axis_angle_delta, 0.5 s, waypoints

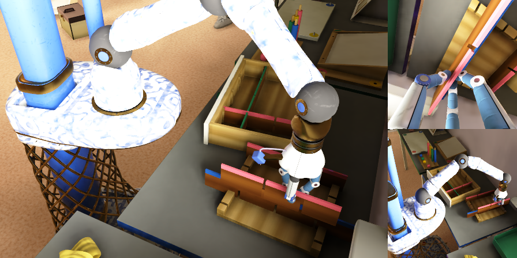R 573 -234 146, 0 -1 -100, 27 96 -1, 0, tips 0 -11 146, 5 4 146, -5 4 145. Base. Camera 492 -811 791, -19 74 -65, 97 25 0

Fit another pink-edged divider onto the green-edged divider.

position: -2.2 9.0 2.0; rotation: 0.01 0.00 -1.00 32.8; gripper: 3.6; thumb: 0.0 2.8 -1.9; index: -3.2 -2.0 -3.1; middle: 3.0 -1.9 -3.0
base: 0.0 0.0 0.0
